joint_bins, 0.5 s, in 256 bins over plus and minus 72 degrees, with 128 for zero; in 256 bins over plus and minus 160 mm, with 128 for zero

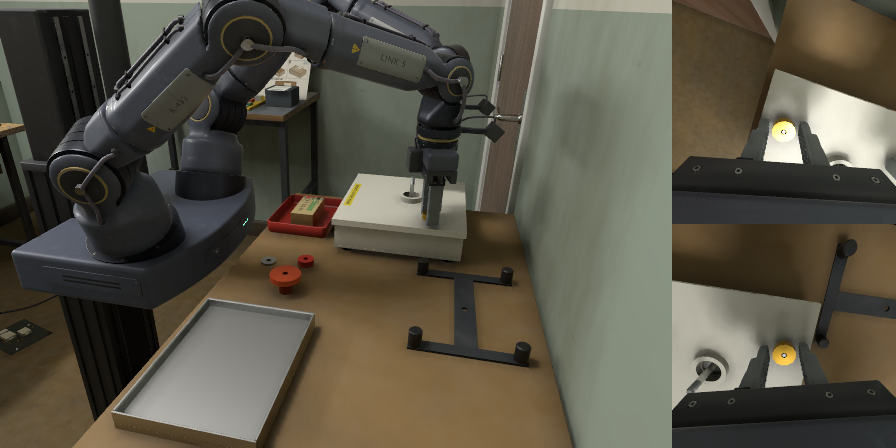R joints -12 53 18 66 -34 74 23, 568 -43 932, 0 0 -100, 23 -97 0, 36. L joints -13 45 -3 72 -19 68 32, 571 141 932, 0 0 -100, 23 -97 0, 36. Torso joints 480. Base. Camera 572 -795 1254, -20 88 -43, 97 22 1

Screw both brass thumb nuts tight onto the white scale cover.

137 131 145 128 115 133 28 83 116 129 107 128 144 126 224 83 129 128 128 128
